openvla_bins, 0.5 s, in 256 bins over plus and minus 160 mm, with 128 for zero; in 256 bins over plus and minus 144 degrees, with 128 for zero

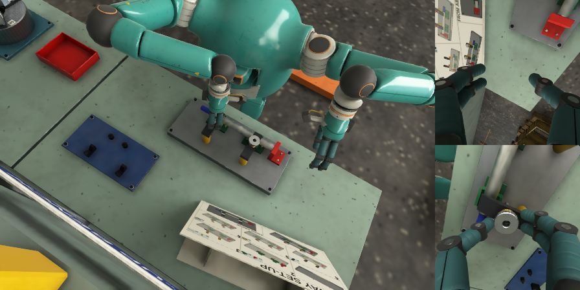R -9 -90 916, -9 42 90, -5 90 -43, 38, tips 0 -28 145, 12 27 146, -12 27 147. L 275 27 774, -13 70 70, 22 -67 71, 63, tips 0 41 145, 12 -40 147, -12 -39 146. Camera 1766, 9 -42 -90

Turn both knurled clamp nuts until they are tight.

129 128 128 128 129 129 72 128 126 128 128 125 128 128 125 128 129 129 129 128 128 128 130 128 128 128 128 128 128 128 128 128
